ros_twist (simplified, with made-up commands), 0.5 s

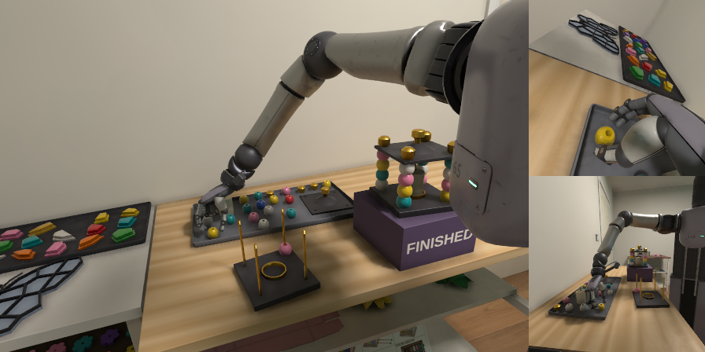R 555 -313 852, -1 34 -94, 100 4 0, 35, tips 13 15 105, 20 63 106, 6 63 105, -8 34 55. Base. Camera 255 316 1239, 22 -91 -36, -98 -20 -9

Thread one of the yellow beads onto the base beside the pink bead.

twist: {linear: {x: 0.002, y: 0.001, z: -0.007}, angular: {x: 0.00, y: 0.00, z: 0.00}}
gripper: {position: 0.008}
thumb: {thumb_x: -0.002, thumb_y: 0.018, thumb_z: 0.000}
index: {index_x: -0.001, index_y: -0.020, index_z: 0.000}
middle: {middle_x: 0.000, middle_y: -0.017, middle_z: 0.002}
ring: {ring_x: 0.000, ring_y: 0.000, ring_z: 0.000}
cmd_vel: {linear: {x: 0.000, y: 0.000}, angular: {z: 0.000}}
